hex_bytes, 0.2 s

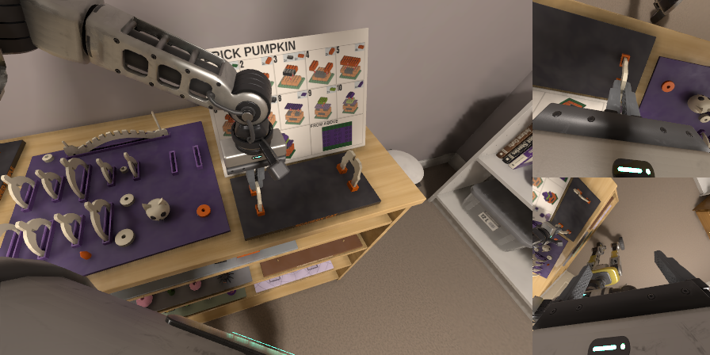R 319 -49 119, 0 100 0, 96 0 -29, 110. L -23 411 297, 0 100 0, -96 0 -28, 5. Base. Head 17 53. Camera 504, 0 80 60, 100 0 0

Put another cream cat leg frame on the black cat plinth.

800800800800800800000804801844800800800FF7800800800800800
